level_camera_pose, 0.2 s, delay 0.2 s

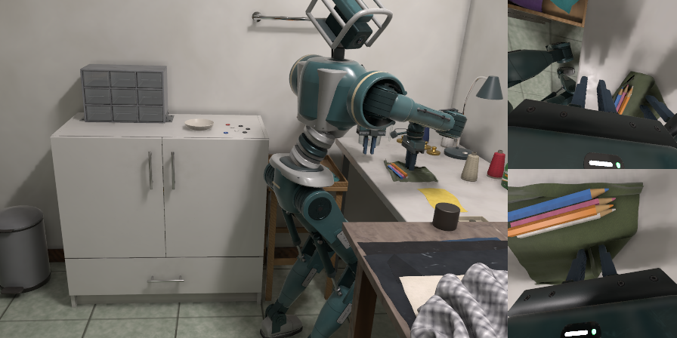R 673 641 1818, 0 100 1, -14 -1 99, 25. L 504 594 1858, 0 100 -1, 100 0 7, 19. Base. Camera 1416, 1 35 94, 100 -4 0
R668660705500600501486499599025 L626649715500600499600500507019 B500500500

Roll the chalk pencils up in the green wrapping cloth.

R668660705500600501486499599018
